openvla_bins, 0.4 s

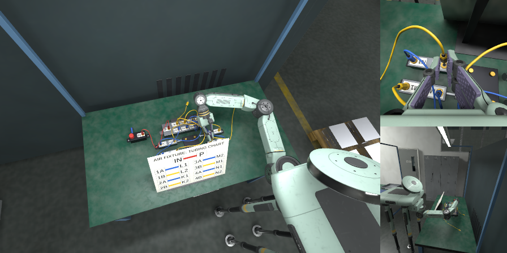R 122 61 1184, 28 88 39, -90 38 -21, 12. Base. Camera 1189, 8 -43 -90

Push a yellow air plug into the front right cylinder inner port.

127 137 145 128 128 128 0 128 128 128
